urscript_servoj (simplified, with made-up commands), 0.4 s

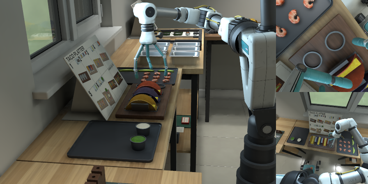R joints 96 81 -79 107 -84 100 107, 436 -378 89, -2 5 -100, -19 98 5, 125, tips 0 53 154, 68 39 200, -66 38 200. Torso joints 278. Camera 384 1229 614, 6 -93 -36, -100 -5 -4
servoj([1.6687, 1.4051, -1.3737, 1.8746, -1.4659, 1.7512, 1.8595])
rq_move(72)
set_thumb([0.000, 0.053, 0.154])
set_index([0.068, 0.039, 0.200])
set_middle([-0.066, 0.038, 0.200])
set_torso([0.278])

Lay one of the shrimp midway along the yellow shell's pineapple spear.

servoj([1.5661, 1.5137, -1.3886, 1.6274, -1.4758, 1.7311, 0.9350])
set_middle([-0.065, 0.038, 0.200])
